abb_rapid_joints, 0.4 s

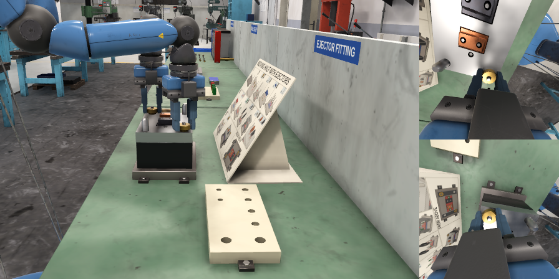R joints -16 25 71 0 -96 84, 570 -78 136, 1 0 -100, -93 -36 -1, 31. L joints -17 9 94 0 -103 -67, 474 93 137, 0 1 -100, -99 -11 0, 30. Torso joints 832. Base. Camera 588 -1007 398, 5 95 -31, 100 -4 2
T_ROB_R: MoveAbsJ [-15.7,25.2,70.8,0.1,-95.6,84.3], vmax, fine, tool0;
T_ROB_R: g_MoveTo 30.8;
T_ROB_L: MoveAbsJ [-17.4,9.5,93.6,-0.4,-103.4,-66.6], vmax, fine, tool0;
T_ROB_L: g_MoveTo 30.0;
Set_torso [831.8];
Set_base [0.0,0.0,0.0];

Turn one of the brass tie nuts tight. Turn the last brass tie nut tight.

T_ROB_R: MoveAbsJ [-15.7,25.2,70.7,0.1,-95.5,85.2], vmax, fine, tool0;
T_ROB_R: g_MoveTo 0.0;
T_ROB_L: MoveAbsJ [-17.4,9.3,93.8,-0.3,-103.3,-100.5], vmax, fine, tool0;
T_ROB_L: g_MoveTo 0.4;
Set_base [-0.1,0.1,0.0];
